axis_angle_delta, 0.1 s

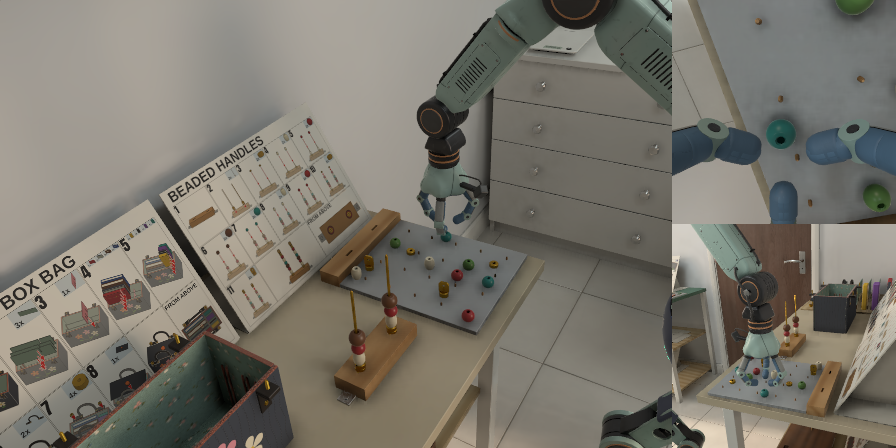R 479 -158 851, -1 0 -100, 84 54 -1, 31, tips 0 -24 132, 20 12 132, -21 12 132. Base. Camera 232 906 1610, 35 -75 -56, -93 -36 -10

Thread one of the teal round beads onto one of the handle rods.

position: 0.0 0.0 -0.5; rotation: -0.87 -0.45 -0.20 0.3; gripper: 3.2; thumb: 0.0 0.1 0.0; index: 0.0 0.0 0.0; middle: 0.0 -0.1 0.0
base: 0.0 0.0 0.0
